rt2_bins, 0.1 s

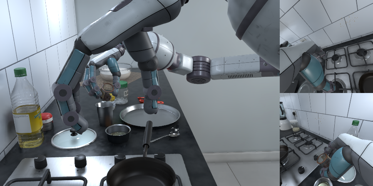R 915 -51 1089, -15 50 -85, 91 40 8, 38, tips 22 27 153, 33 84 155, 9 85 154. L 841 439 1220, 0 0 -100, -92 -38 0, 89, tips 21 -3 153, 30 -113 155, 6 -113 154. Camera 811 789 1358, -1 -95 -31, -100 2 -2

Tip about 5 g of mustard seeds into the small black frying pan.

0 124 147 128 122 127 132 206 128 128 128 128 128 128 128 128 128 128 128 128 128 128 128 63 128 128 128 128 128 128 128 128 128
